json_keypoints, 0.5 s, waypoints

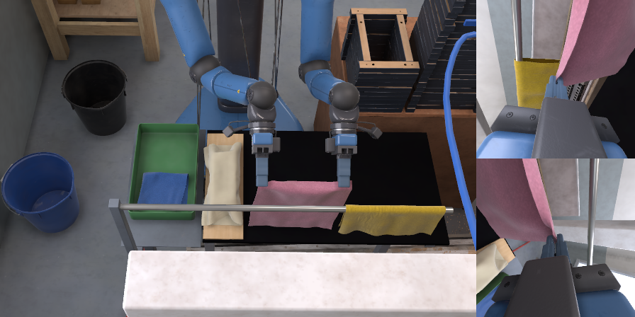R 654 56 294, 87 1 -50, 50 1 87, 7. L 654 266 293, 87 -1 -50, -50 0 -87, 2. Base. Camera 1361 -18 1542, -53 1 -85, 0 100 1
{"right": {"points": [549.7, 55.0, 354.1, 646.8, 55.9, 282.3, 660.5, 56.0, 306.0]}, "left": {"points": [549.6, 266.8, 353.4, 648.1, 266.1, 284.0, 659.0, 266.0, 302.9]}, "base": [0.0, 0.0, 0.000]}

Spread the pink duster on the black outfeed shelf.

{"right": {"points": [589.3, 67.7, 332.0, 684.1, 67.2, 257.2, 698.4, 67.2, 280.3]}, "left": {"points": [589.0, 277.8, 331.3, 685.5, 276.7, 259.1, 696.1, 276.7, 276.1]}, "base": [0.2, 0.0, 0.000]}
